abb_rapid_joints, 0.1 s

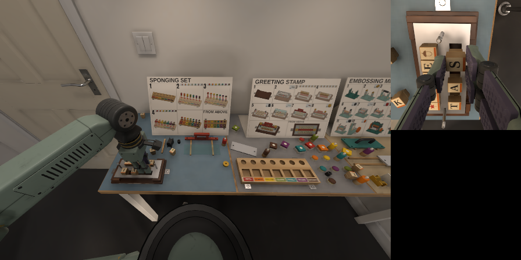R joints -105 100 74 135 71 95 59, 485 190 91, -1 0 -100, -100 1 1, 23. Torso joints 609. Base. Head 0 46. Camera 237 0 540, 70 0 -72, 0 -100 0
MoveAbsJ [-105.5,99.5,73.6,135.0,71.3,94.8,58.8], vmax, fine, tool0;
g_MoveTo 23.3;
Set_torso [609.0];
Set_base [0.0,0.0,0.0];
Set_head [0.0,45.8];

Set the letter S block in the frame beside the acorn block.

MoveAbsJ [-105.7,99.2,74.2,135.7,72.2,94.3,58.6], vmax, fine, tool0;
g_MoveTo 19.2;
Set_base [0.0,-0.1,0.0];
